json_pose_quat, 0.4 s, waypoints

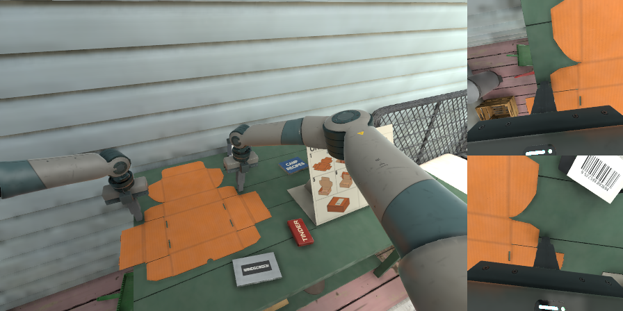R 727 -183 16, 0 0 -100, 14 -99 0, 0. L 669 223 16, 0 0 -100, 15 -99 0, 0. Base. Camera 143 -19 651, 78 -18 -61, -22 -97 0
{"right": {"position": [0.727, -0.183, 0.016], "rotation": [0.002, -0.997, -0.072, 0.001], "gripper": 0.000}, "left": {"position": [0.669, 0.223, 0.016], "rotation": [0.000, 0.997, 0.074, -0.002], "gripper": 0.000}, "base": [0.000, 0.000, 0.000]}

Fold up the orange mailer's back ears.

{"right": {"position": [0.727, -0.183, 0.011], "rotation": [0.002, -0.997, -0.072, 0.000]}, "left": {"position": [0.668, 0.223, 0.011], "rotation": [0.001, 0.997, 0.074, 0.001]}}
